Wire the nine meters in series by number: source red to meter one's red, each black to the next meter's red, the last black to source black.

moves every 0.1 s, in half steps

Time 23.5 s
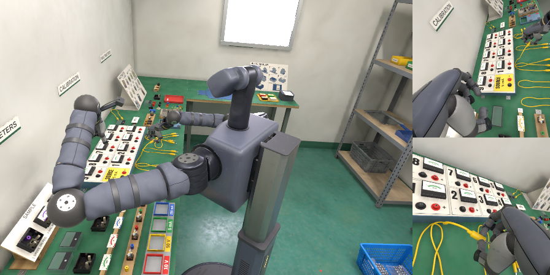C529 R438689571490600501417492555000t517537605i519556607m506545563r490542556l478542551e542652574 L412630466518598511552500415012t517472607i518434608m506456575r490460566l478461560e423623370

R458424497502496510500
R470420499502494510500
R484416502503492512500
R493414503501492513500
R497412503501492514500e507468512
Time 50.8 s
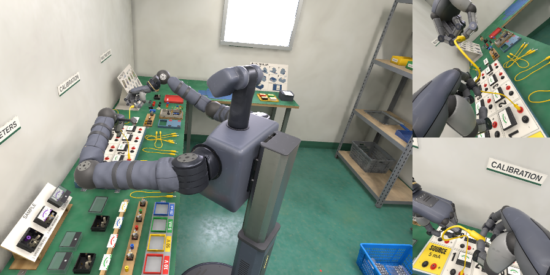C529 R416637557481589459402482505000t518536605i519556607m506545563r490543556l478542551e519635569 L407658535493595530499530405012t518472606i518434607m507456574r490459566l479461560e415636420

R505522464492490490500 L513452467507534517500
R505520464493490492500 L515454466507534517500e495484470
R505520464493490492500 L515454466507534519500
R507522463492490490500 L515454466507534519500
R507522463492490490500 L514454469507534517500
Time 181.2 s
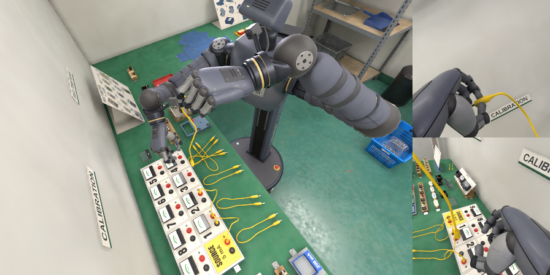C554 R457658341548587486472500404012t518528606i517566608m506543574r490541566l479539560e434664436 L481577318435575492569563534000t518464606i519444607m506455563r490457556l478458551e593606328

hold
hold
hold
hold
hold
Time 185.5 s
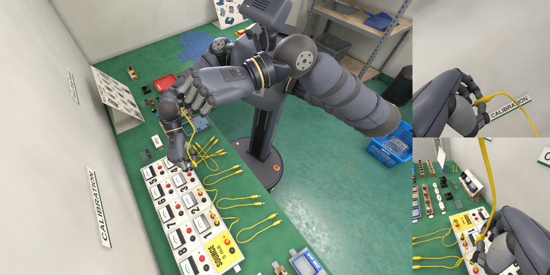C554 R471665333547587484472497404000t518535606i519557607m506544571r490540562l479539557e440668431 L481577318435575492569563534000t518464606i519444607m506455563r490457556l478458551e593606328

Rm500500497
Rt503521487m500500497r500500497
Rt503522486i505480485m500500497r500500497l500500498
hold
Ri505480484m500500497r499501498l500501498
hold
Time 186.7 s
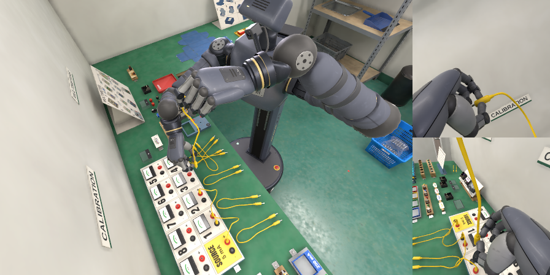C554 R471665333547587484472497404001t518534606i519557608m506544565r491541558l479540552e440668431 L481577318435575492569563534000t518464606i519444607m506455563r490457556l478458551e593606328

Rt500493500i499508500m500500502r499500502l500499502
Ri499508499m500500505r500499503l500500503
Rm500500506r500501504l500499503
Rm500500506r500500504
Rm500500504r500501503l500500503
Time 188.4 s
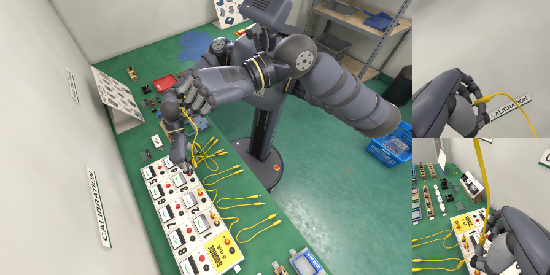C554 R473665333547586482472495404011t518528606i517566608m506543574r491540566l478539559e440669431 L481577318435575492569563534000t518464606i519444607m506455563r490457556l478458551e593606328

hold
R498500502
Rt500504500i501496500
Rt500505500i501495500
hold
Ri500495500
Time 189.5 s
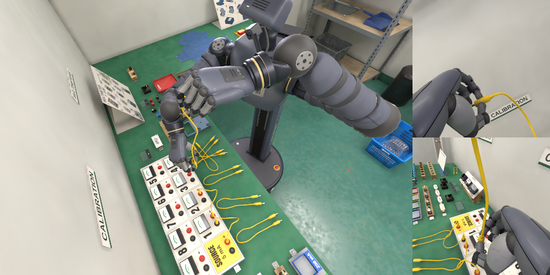C554 R473666333547586482472495404001t518534607i519557608m506543574r491540566l478539559e440670431 L481577318435575492569563534000t518464606i519444607m506455563r490457556l478458551e593606328

Rt503519488i504483487r500500497
Rt502521487i504481486m500500497l501500497
Rt503523486i505479485m500500497r500500497
Rm500500497r500500497l501500498
Rm500500497l500500498 Lt501483491i505519483
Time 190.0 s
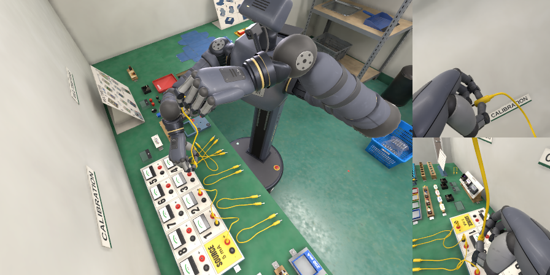C554 R473666333547586482472495404000t519534607i519556608m506543569r490540561l479539556e440670431 L481577318435575492569563534000t518464606i519444607m506455563r490457556l478458551e593606328

Rt502523485m500500497r500500497l500500498
hold
Ri505479484m500500497r500501497l500501498
hold
Rm500500497l500501498
R500502500m500501498r499501498 L500502500
R501512494 L500516496502500498500
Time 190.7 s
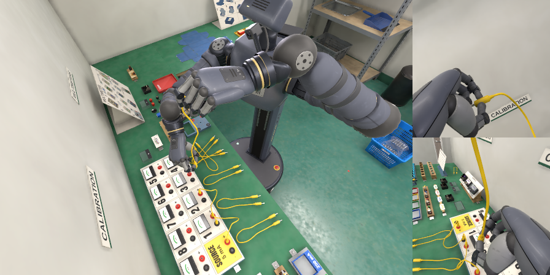C554 R473666333547586482472495404001t519535607i518556608m507544564r490541557l479540552e440670431 L481577318435575492569563534000t518464606i519444607m506455563r490457556l478458551e593606328

R501528488 L501534490504502496500
R502552478502500502500m500501499r500502499l500501499 L502560478507504493500
R504574472 L503584470509504489500
R505586470502500502500 L501598468509506487500e517540485
R502590474502500502500 L500602474511506487500e515538487
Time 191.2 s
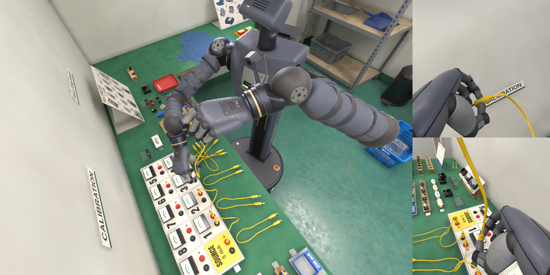C554 R473681327546587483472496404001t519535607i518556608m507545562r490543556l478542551e444676430 L481595313441580499575556536000t518464606i519444607m506455563r490457556l478458551e595614325

R501588484502500502500 L500600482511506487500e513540489
R501588492 L499600488511506485500e509536491
R500588496 L499598494511508485500
R500588498e513532517 L498598496511508485500
R500586498e511530515 L498594496511506487500
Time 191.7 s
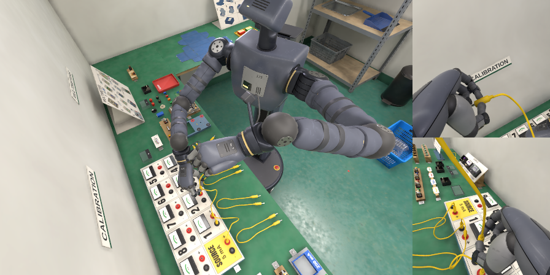C554 R474702325545588484472497404001t519535607i518556608m507545562r490543556l478542551e448685433 L481619310451586510583543536000t518464606i519444607m506455563r490457556l478458551e598623322

R498578498 L498586496511506487500
R500560500 L500566498509504489500
R500538500 L500542500505502492500
R500518500 L500520500502502498500
hold
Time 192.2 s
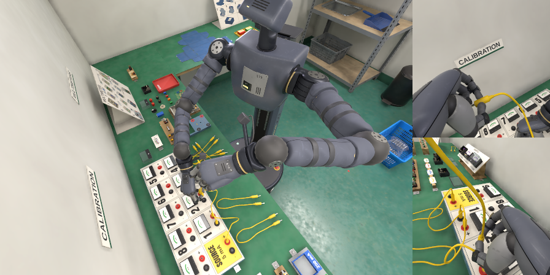C554 R473718324545588484472497404001t519535607i518556608m507545562r490543556l478542551e451690435 L481637310459589519588533536000t518464606i519444607m506455563r490457556l478458551e597629321

L500500500500500500500
hold
hold
hold
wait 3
R500510502 L500510500
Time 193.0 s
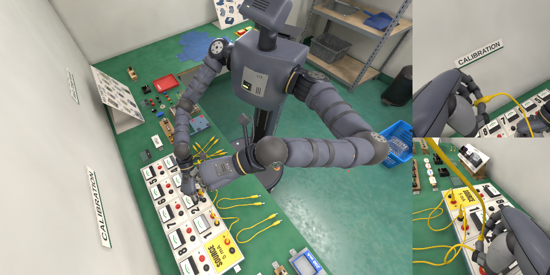C554 R473718324545588484472497404001t519535607i518556608m507545562r490543556l478542551e451690435 L481637310459589519588533536000t518464606i519444607m506455563r490457556l478458551e597629321

R500522502 L500522500
R500532502 L500538500
R498532500500500502500 L498548500
R498528500 L498544500e504512498
R500516500 L500532500e508502501
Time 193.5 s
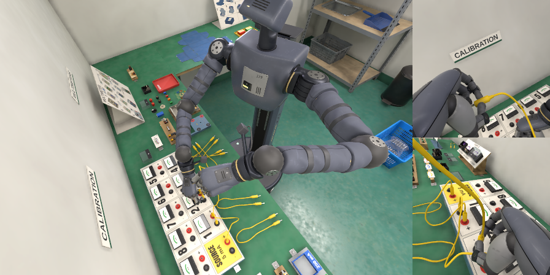C554 R473726324545588484472497404001t520535607i518556608m507545562r490543556l478542551e452692435 L481648309459589519588533536000t518464606i519444607m506455563r490457556l478458551e599633320

L500516500e502500500
R500502502 Le500500500
hold
hold
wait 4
R498504498
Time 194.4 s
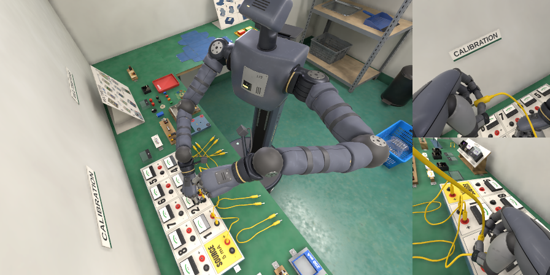C554 R473726324544588484472497404001t520535607i518556608m507545562r490543556l478542551e452693435 L481649309459589519588533536000t518464606i519444607m506455563r490457556l478458551e599633321

R498508498
R500508498 L500500502500500498500
R502508500
R500508500
R500506500
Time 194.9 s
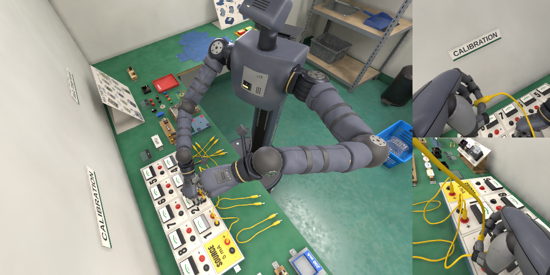C554 R473728324544588484472496404001t520535607i518556608m507545562r490543556l478542551e453693435 L481649310460590519588532536000t518464606i519444607m506455563r490457556l478458551e599633321

R500508500
R500508502
R500508502
R500510502
R500512502
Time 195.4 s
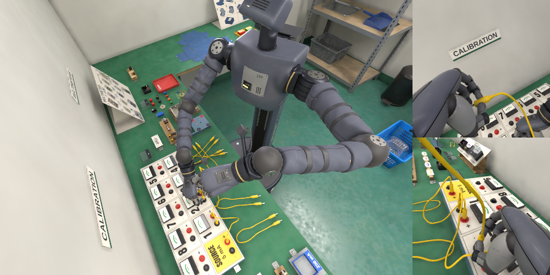C554 R473729324544588483472496404001t520535607i518556608m507545562r490543556l478542551e453693435 L481649310460590519588532536000t518464606i519444607m506455563r490457556l478458551e599633321

hold
R500508500
R500508502
R500510502
hold
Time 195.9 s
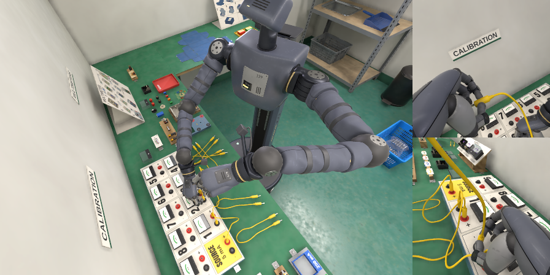C554 R473730324544588483472496404001t520535607i519556608m507545562r490543556l478542551e454694435 L481649310460590519588532536000t518464606i519444607m506455563r490457556l478458551e599633321

hold
R500510502
hold
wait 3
R500514502
R500518502
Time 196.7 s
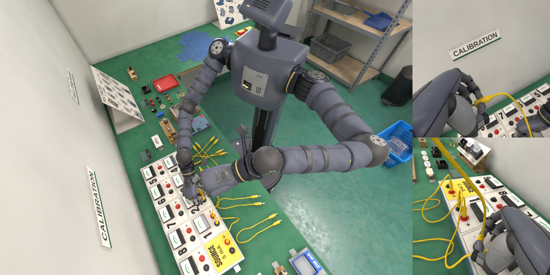C554 R473730324544588483472496404001t520535607i519556608m507545562r490543556l478542551e454694435 L481649310460590519588532536000t518464606i519444607m506455563r490457556l478458551e599633321

R502520502
R500520502
R500522502
R500520500
R500516500
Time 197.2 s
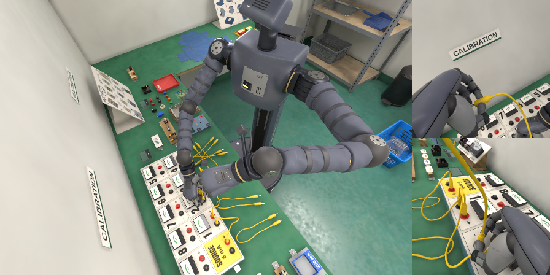C554 R473732324544588483472496404001t521534607i519556608m507545562r490543556l478542551e454694435 L481649310460590519588532536000t518464606i519444607m506455563r490457556l478458551e599633321

R500514502
R500518502
R500520502
R500518502
R500520502
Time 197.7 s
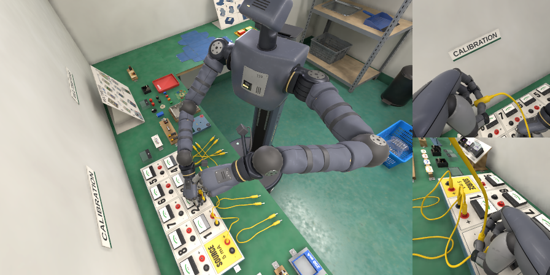C554 R473733324544588483472496404001t521535607i519556608m507545562r490543556l478542551e455695435 L481649310460590519588532536000t518464606i519444607m506455563r490457556l478458551e599633321

hold
L498502496
hold
L498502496500500500500
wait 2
R500502500t500522486i505479487
Rt499520488i504481489
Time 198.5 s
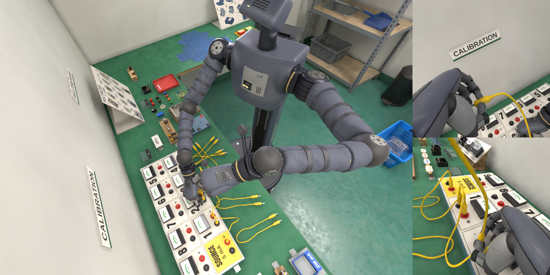C554 R473733324544588484472496404001t521534607i519556608m507545562r490543556l478542551e455695435 L481649310460590519588532536000t518464606i519444607m506455563r490457556l478458551e599633321

Rt499515491i503487492m500499503r500499502l500499501
Rt498505496i501498497m500498507r500499504l501498505
Rt497498498i499506499m500500508r500496507l501498507
Rt497497499i499507500m500500509r500498508l501499507
Rt497496500i499507501
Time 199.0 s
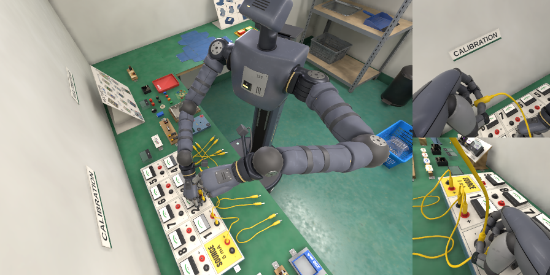C554 R473733324544588484472497404005t518532606i518562608m507544572r490540564l479539558e455695435 L481649310460590519588532536000t518464606i519444607m506455563r490457556l478458551e599633321

R500498500t498497501i500503501l500500502
R500488500503500506500l500500501
R500480500507500515500i500499500r500500501
R502472500508500521500
R502470500510500523500
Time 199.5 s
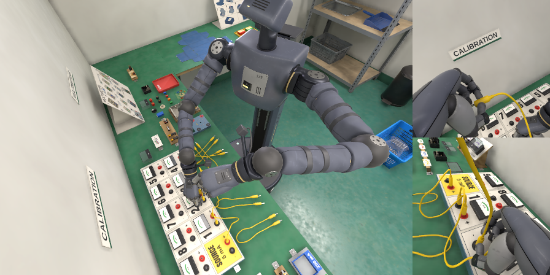C554 R473729324534593488472498404008t517530607i518563608m507544574r490540566l479539560e454692434 L481649310460590519588532536000t518464606i519444607m506455563r490457556l478458551e599633321

R500470500510500523500
R500478500510500519500t500501500
R500486500505500510500
R500494500502500504500
hold
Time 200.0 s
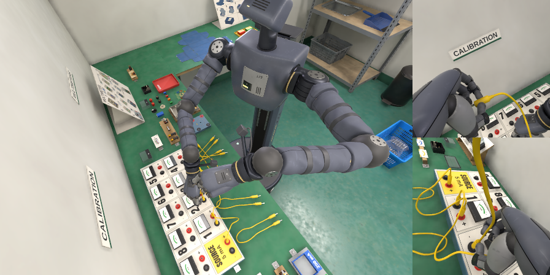C554 R472725324523597493472500404008t517531607i518563608m507544574r490540566l479539560e453688430 L481649309460590519588532536000t518464606i519444607m506455563r490457556l478458551e599633321

Rt500504500i500496500
Rt501505500i501495500
Ri501495500
Ri500495500
Ri500495500
Rt500501500i501495500
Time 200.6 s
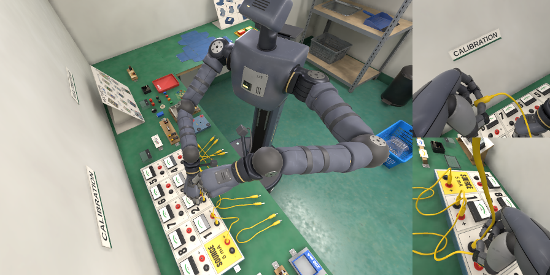C554 R472725324523597493472500404000t518536607i519556608m507544574r490540566l479539560e453688430 L481649310460590519588532536000t518464606i519444607m506455563r490457556l478458551e599633321

Rt500502499i501495499
Rt500503500i501495499
Rt499503500i500495499
Rt499504500
Rt499505499i500499499
Rt500503497i501496497
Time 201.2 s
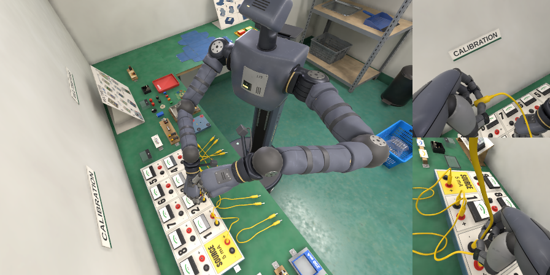C554 R472725324524597493472500404000t518538608i519552609m507544574r490540566l479539560e453688430 L481649310460590519588532536000t518464606i519444607m506455563r490457556l478458551e599633321

Rt500506496i501493495m500500497r500500497l500500498
Rt501508495i502490494l501500497
Rm500500497r500500497
Rm500500497r500500497l501501497
Rm500500497r500500497
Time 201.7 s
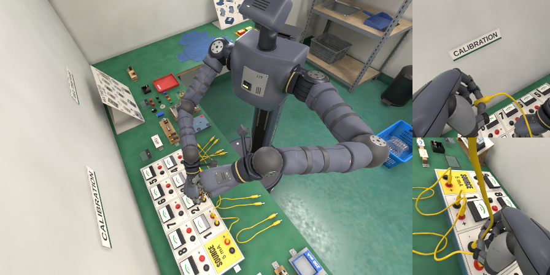C554 R472725324524597493472500404000t518538607i520551608m507544571r490540562l479540556e453688430 L481649309460590519588532536000t518464606i519444607m506455563r490457556l478458551e599633321

Rm500500497l500500498
Rm500500497r500500497l500500498
Rm500500497l500500498
Rm500500497r500501497l500501498
Rm500500497l500501498
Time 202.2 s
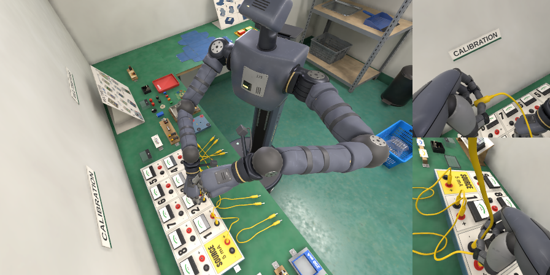C554 R472725324524597493472500404000t518538607i520551608m507544565r490541558l479541553e453688430 L481649309460590519588532536000t518464606i519444607m506455563r490457556l478458551e599633321

Rm500500497
Rm500501498r499501499l500501498
R500500500
R500506500r499501499
R500512500r500501499
R500516502r500502499
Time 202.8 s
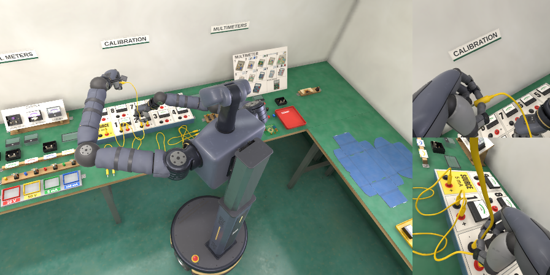C551 R426816526490597478409500542000t519538606i520551608m507545563r490542556l478542551e533778530 L410739519524590537523532408000t518464606i519444607m506455563r490457556l478458551e404723401

R502522500
R502528500
R502532500
R502538500
R502542500
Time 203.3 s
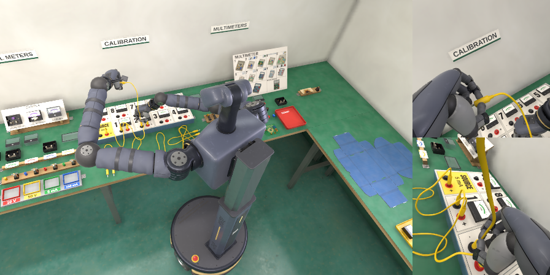C551 R426816526488597478409498541000t519537604i520551606m507545563r490543556l478542551e533779530 L411739519524590537522532408000t518464606i519444607m506455563r490457556l478458551e404723401

R502548500i501492497
R502552500
hold
hold
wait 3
Lt503483491i505519484
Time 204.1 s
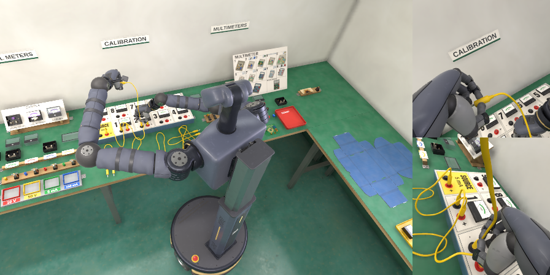C551 R426817526487597478409498541000t519537603i520551605m507545563r490543556l478542551e533779529 L411738519524590537522532408000t518464606i519444607m506455563r490457556l478458551e404723401

hold
R502540500
R502516500
R502502500t500508500i501494501r500500501l500500501
R500502500t499495511i498508511m500499504r500500503l501499503
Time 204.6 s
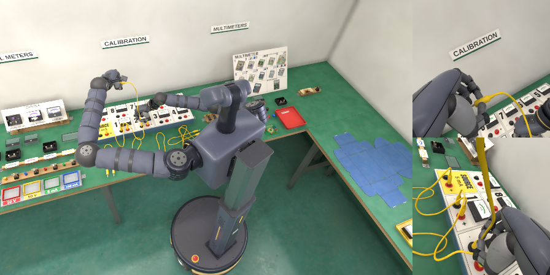C551 R426816526490597478409500541000t519537605i520551607m507545563r490543556l478542551e533779530 L410739519524590537523532408000t518464606i519444607m506455563r490457556l478458551e404723401

R502502498t499477518i496526517m500499506r500496506l501498507
R502504498t496469517i495539516m500498509r500497508l500498505
R502506502t498465511m499499508l500499503
R503492512t497475503i499517502r500500504l500500502
R509478522502498500500t498483499
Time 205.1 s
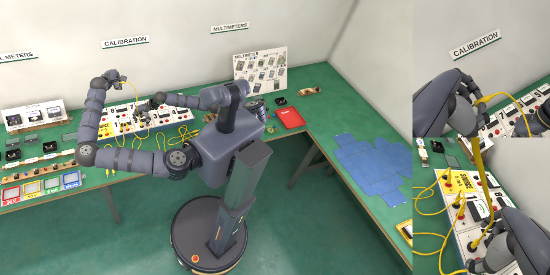C551 R426815527490597478409500542049t516502625i515589625m506543573r490540565l478540557e533778530 L410739519524590537523532408000t518464605i519444607m506455563r490457556l478458551e404723401

R516458527504492502500t498490499m500501501
R516434529508486506500t499496499r500500501l500500501e516468533
R514412527514480507500t500502500
R511406519516474507500t501508501
R509412514516474507500t501508501l501500501
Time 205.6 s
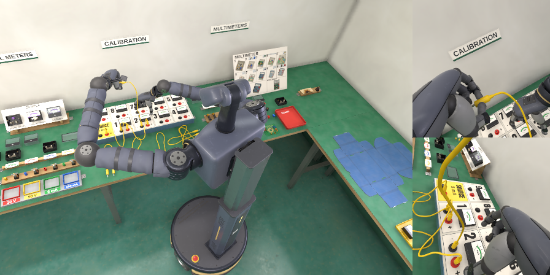C551 R429800534489598484405494530058t514495624i515591626m506544574r490540566l478540559e537770538 L410739520524590537523532408000t518464605i519444607m506455563r490457556l478458551e404723401

R506430508514478505500
R504450504510484503500t500503500
R500464500508486504500
R500474500508488504500
R500478500506490504500
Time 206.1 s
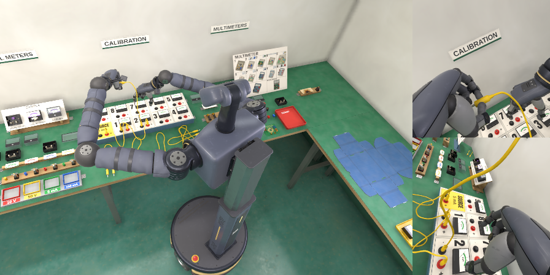C551 R430785535486599493402487512050t515502624i515591626m506544574r490540566l479540559e537764541 L410739519524590537523532408000t518464605i519444607m506455563r490457556l478458551e404723401

R502478500506490504500
R502478500506490502500
R500478500506490502500
R500478498506490504500
R500478498506490504500
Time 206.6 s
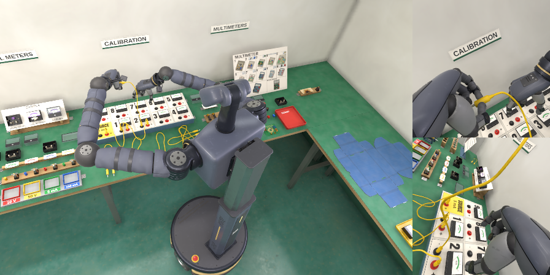C551 R430778535483599498401483501050t515502624i515591626m506544574r490540566l479540559e537761542 L410739519524590537523532408000t518464605i519444607m506455563r490457556l478458551e404723401

R502478500508488504500
R504478500508488504500
R510476495508486504500t500503498i500495494
R520470491510484503500t501509492i500489485 L502500500
R531464486514478505500t501513483i501489483 L508504502498502498500
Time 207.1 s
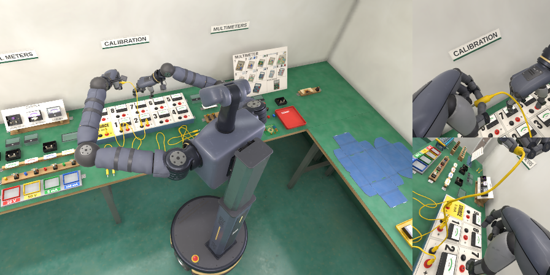C551 R431773535481598503402481490046t515504624i515587623m506544574r490540566l479540559e538759544 L410739519524590537523532408000t518464605i519444607m506455563r490457556l478458551e404723401

R547460479518472507500i501491488 L516510503496504496500
R557458477519470509500t500509489i501490495 L522516505496506494500
R559458477519470509500t500510496i501490499e547486521 L528520504494508494500
R559458475521468509500t501510499i501495500 L532522504492510492500
R559456475521468509500t501509500i501495500 L534524506492510492500
